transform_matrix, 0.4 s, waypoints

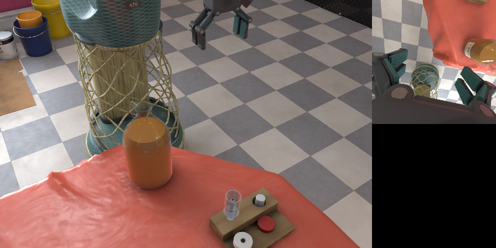R 733 43 318, 0 0 -100, 0 -100 0, 112. Base. Camera 1398 -406 723, -67 35 -65, 47 88 0
matrix: 1.000 0.000 0.001 0.733 0.000 -1.000 0.000 0.043 0.001 0.000 -1.000 0.318; gripper: 0.112
base: 0.000 0.000 0.000

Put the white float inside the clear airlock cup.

matrix: 1.000 0.000 0.000 0.732 0.000 -1.000 0.000 0.043 0.000 0.000 -1.000 0.318
base: 0.100 0.001 0.033
